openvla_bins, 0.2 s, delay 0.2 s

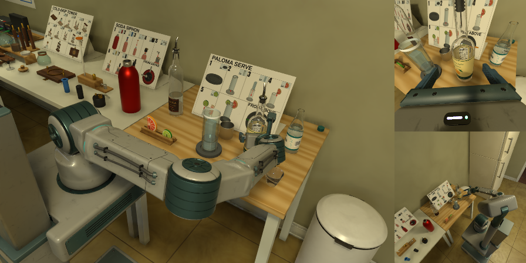R 214 18 1060, 2 -16 99, 100 7 -1, 107. Base. Camera 774, 4 -82 -57

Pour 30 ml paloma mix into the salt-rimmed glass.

129 128 128 128 128 128 249 128 128 128
